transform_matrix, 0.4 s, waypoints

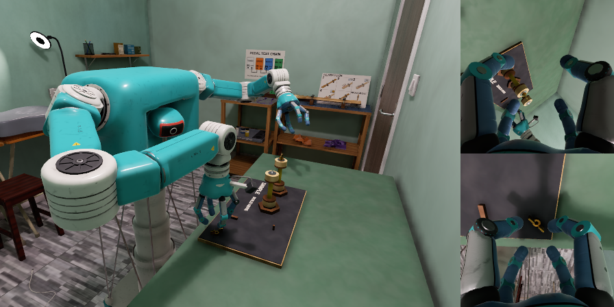R 374 -201 65, 0 0 -100, -69 -72 0, 46, tips 0 -32 123, 27 0 123, 0 27 123, -27 0 123. L 488 252 209, 49 -49 -72, 81 55 18, 77, tips 0 45 123, 45 0 123, 0 -45 123, -44 0 123. Base. Camera 603 -717 469, -33 87 -37, 93 37 3
right matrix: 0.720 -0.694 0.003 0.374 -0.694 -0.720 -0.001 -0.201 0.003 -0.001 -1.000 0.065; gripper: 0.046; thumb: 0.000 -0.032 0.123; index: 0.027 0.000 0.123; middle: 0.000 0.027 0.123; ring: -0.027 0.000 0.123
left matrix: -0.306 0.813 0.494 0.488 0.672 0.552 -0.493 0.252 -0.674 0.182 -0.716 0.209; gripper: 0.077; thumb: 0.000 0.045 0.123; index: 0.045 0.000 0.123; middle: 0.000 -0.045 0.123; ring: -0.044 0.000 0.123
base: 0.000 0.000 0.000

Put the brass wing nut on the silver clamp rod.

right matrix: 0.719 -0.695 0.003 0.374 -0.695 -0.719 -0.001 -0.200 0.003 -0.001 -1.000 0.054; gripper: 0.041; thumb: 0.000 -0.029 0.123
left matrix: -0.307 0.814 0.494 0.488 0.673 0.552 -0.492 0.252 -0.673 0.181 -0.717 0.209; thumb: 0.000 0.045 0.124; index: 0.046 0.000 0.123
